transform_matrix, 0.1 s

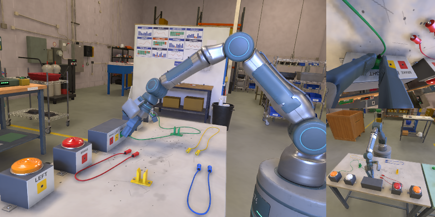R 735 -145 49, 50 17 -85, 19 94 29, 13. Base. Camera 546 781 384, 3 -98 -22, -100 -5 7
matrix: -0.844 0.186 0.504 0.735 0.305 0.938 0.166 -0.145 -0.442 0.294 -0.848 0.049; gripper: 0.013
base: 0.000 0.000 0.000

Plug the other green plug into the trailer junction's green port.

matrix: -0.836 0.180 0.518 0.750 0.303 0.939 0.162 -0.148 -0.457 0.292 -0.840 0.049; gripper: 0.000
